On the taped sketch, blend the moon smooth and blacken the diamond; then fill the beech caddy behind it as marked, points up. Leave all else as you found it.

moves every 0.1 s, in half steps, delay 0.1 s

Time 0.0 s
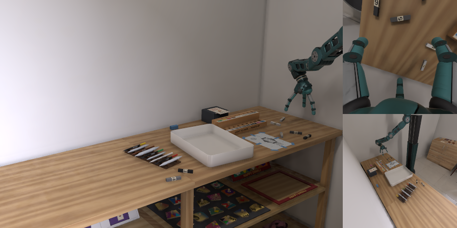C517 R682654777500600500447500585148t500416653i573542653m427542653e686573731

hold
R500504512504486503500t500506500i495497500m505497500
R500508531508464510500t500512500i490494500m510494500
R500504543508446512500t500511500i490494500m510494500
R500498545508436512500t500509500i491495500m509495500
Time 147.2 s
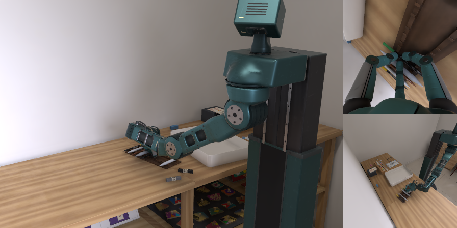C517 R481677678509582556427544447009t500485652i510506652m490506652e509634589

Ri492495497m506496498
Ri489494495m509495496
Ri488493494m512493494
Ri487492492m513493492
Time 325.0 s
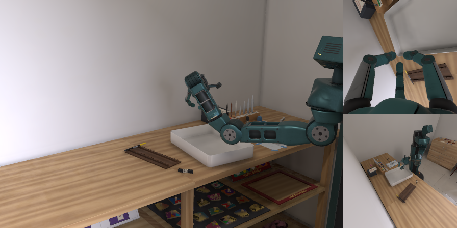C517 R527624686496582556466552422021t500481652i516509653m483510652e564635624

B485498585
B485498584
B485498584
B486498583
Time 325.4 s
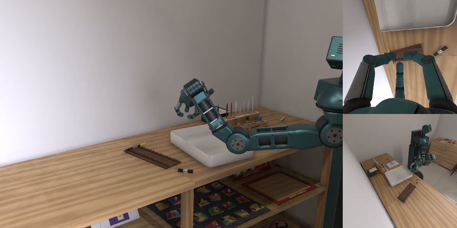C517 R515624650482582554487552416021t500481652i516509653m483510652e567635600

B486498581
B486498580
B486498578
B487498576
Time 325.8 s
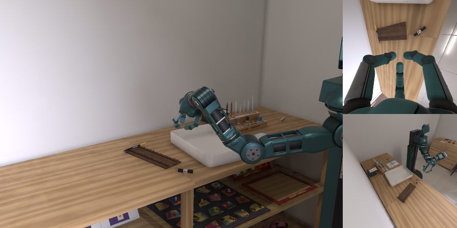C517 R513624615469582547509552415021t500481652i516509653m483510652e576635579

B488498573
B488498570
B488498568
R500500502 B489499566
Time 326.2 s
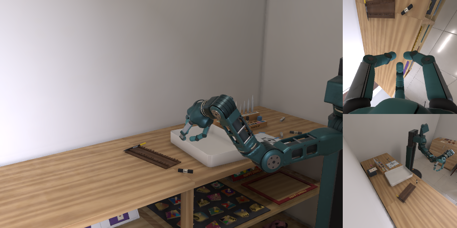C517 R519624583460582540527552419021t500481652i516509653m483510652e588635562

B490499563
B490499560
B490499557
B491499553
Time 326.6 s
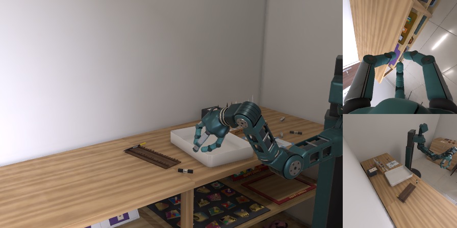C517 R528624559453582531542552425021t500481652i516509653m483510652e600635551

B492499549
B493499545
R498500500 B493499541
B494499537
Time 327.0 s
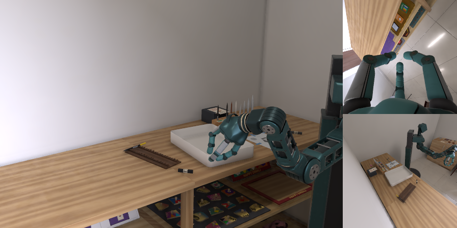C517 R539624541449582525552552432021t500481652i516509653m483510652e611635543

R500498502 B495499533
B496499529
B496499524
B497499519
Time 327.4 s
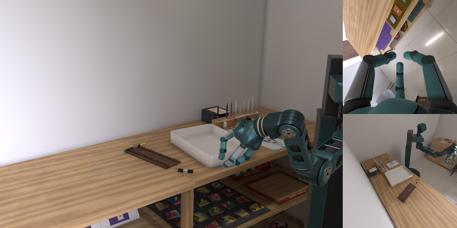C517 R546624531447582520557552437021t500481652i516509653m483510652e618635540

R500500502 B498499515
B498499511
hold
B501499500
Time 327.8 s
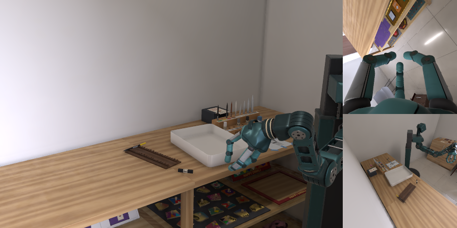C517 R549624528446582518559552439021t500481652i516509653m483510652e621635539

B506499494
B512499488
R498502498 B518499483
B524499480
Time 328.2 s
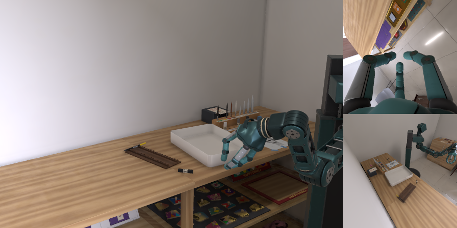C517 R544624531447582521556552436021t500481652i516509653m483510652e616635537

R498502500 B529499475
B534499470
R498500500500502500500 B540498463
B545498457
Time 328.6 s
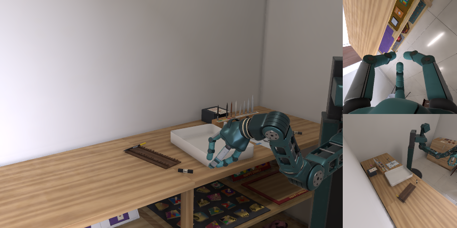C517 R531624533450582527548552429021t500481652i516509653m483510652e603635531

B549498452
R498502500 B552498447
B557497440
B561497435
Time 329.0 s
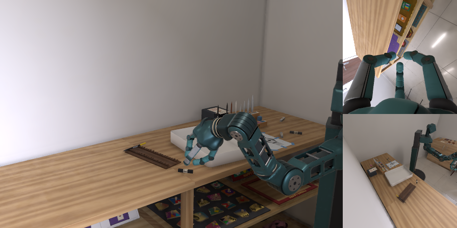C517 R512624539456582536534552422021t500481652i516509653m483510652e582635524

B563497431
B566496427
R500500502 B568496423
B570496422
